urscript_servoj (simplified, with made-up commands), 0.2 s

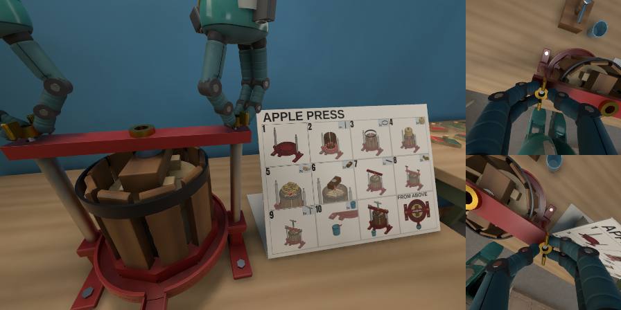R joints 106 37 -82 93 -78 84 -60, 438 -4 284, 0 0 -100, 74 -68 0, 8, tips 0 -13 144, 12 13 145, -12 12 145. L joints 81 76 -61 119 -83 92 -5, 395 249 284, 1 0 -100, 41 -91 0, 9, tips 0 13 144, 12 -13 146, -12 -12 145. Torso joints 482. Base. Head 0 28. Camera 200 0 345, 88 0 -47, 0 -100 0
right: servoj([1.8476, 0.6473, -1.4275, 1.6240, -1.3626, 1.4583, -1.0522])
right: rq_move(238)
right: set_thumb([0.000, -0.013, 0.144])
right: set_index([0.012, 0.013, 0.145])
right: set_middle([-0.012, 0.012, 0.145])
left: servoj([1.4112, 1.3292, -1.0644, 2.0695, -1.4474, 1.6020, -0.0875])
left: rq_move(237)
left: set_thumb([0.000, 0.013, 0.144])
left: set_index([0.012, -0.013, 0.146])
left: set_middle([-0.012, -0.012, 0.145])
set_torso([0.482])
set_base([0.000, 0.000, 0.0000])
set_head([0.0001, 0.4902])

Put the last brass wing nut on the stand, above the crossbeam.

right: servoj([1.8648, 0.6463, -1.4501, 1.6240, -1.3507, 1.4408, -0.6425])
right: rq_move(255)
right: set_thumb([0.000, 0.013, 0.129])
right: set_index([0.012, -0.011, 0.134])
right: set_middle([-0.012, -0.008, 0.136])
left: servoj([1.3921, 1.3274, -1.0407, 2.0754, -1.4460, 1.6147, -0.5022])
left: rq_move(255)
left: set_thumb([0.000, -0.012, 0.130])
left: set_index([0.012, 0.008, 0.136])
left: set_middle([-0.012, 0.009, 0.134])
